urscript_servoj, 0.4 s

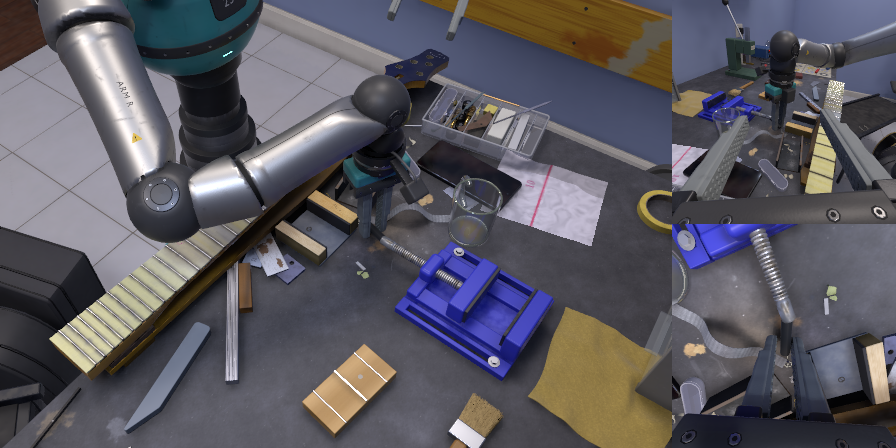R joints 56 29 -67 105 -117 102 95, 377 -59 23, 0 1 -100, -47 -88 -1, 16. L joints -13 39 31 124 120 -80 135, 299 173 215, 29 -94 -17, -93 -31 18, 80. Torso joints 155. Camera 664 -551 719, -37 51 -77, 81 58 0
servoj([0.9837, 0.4978, -1.1621, 1.8259, -2.0464, 1.7751, 1.6620]) # right
rq_move(205) # right
servoj([-0.2250, 0.6759, 0.5346, 2.1647, 2.1002, -1.3974, 2.3590]) # left
rq_move(0) # left
set_torso([0.155])

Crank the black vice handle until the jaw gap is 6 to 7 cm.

servoj([0.9832, 0.4962, -1.1599, 1.8250, -2.0471, 1.7779, 1.6738]) # right
rq_move(224) # right
